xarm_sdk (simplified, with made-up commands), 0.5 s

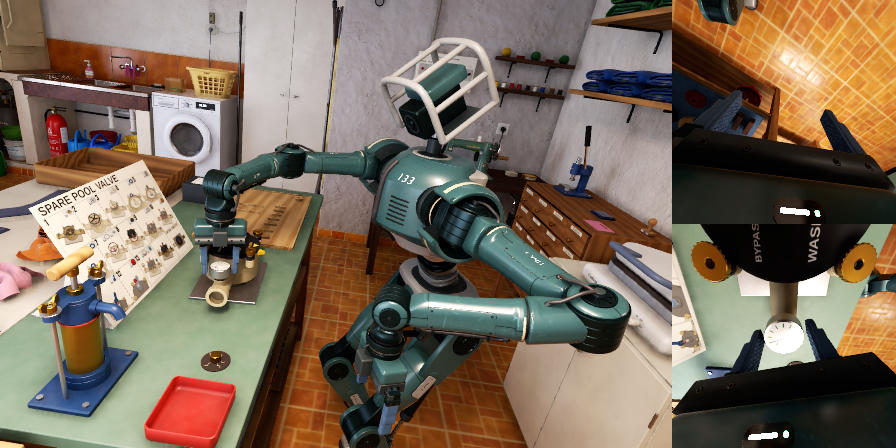R 550 32 935, -1 1 -100, -100 2 1, 58. L 281 403 853, 0 0 -100, 0 100 0, 110. Base. Camera 571 916 1437, -29 -88 -38, -96 27 12
right.set_servo_cartesian([549.8, 32.2, 935.4, 179.6, 0.4, -91.3])
right.set_gripper_position(447)
left.set_servo_cartesian([280.6, 402.8, 853.3, -180.0, 0.0, -180.0])
left.set_gripper_position(850)
base.move(0.0, 0.0, 0.0)

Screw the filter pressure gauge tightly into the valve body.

right.set_servo_cartesian([549.8, 32.2, 935.3, 180.2, 0.9, -25.8])
left.set_servo_cartesian([280.5, 402.6, 853.5, -180.0, 0.0, -180.0])
base.move(0.0, -0.2, 0.0)
